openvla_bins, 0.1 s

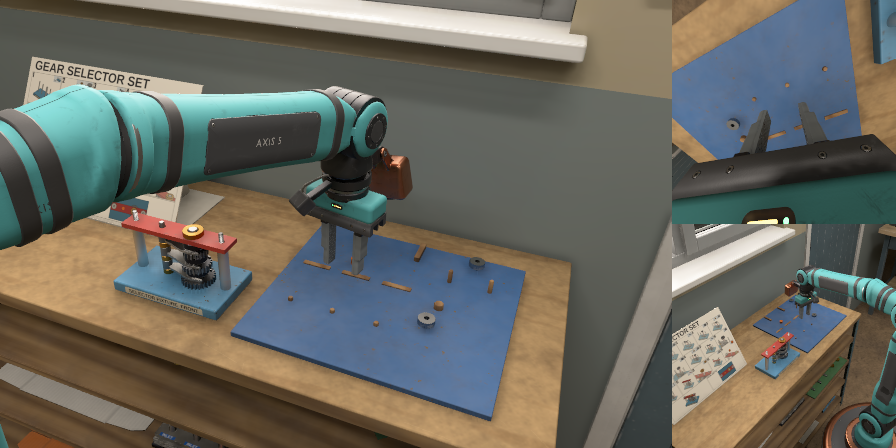R 11 55 888, -3 85 53, -84 -31 45, 40. Base. Camera 619, 3 -85 -52

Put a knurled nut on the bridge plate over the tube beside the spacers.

148 135 127 129 112 119 93 128 128 128
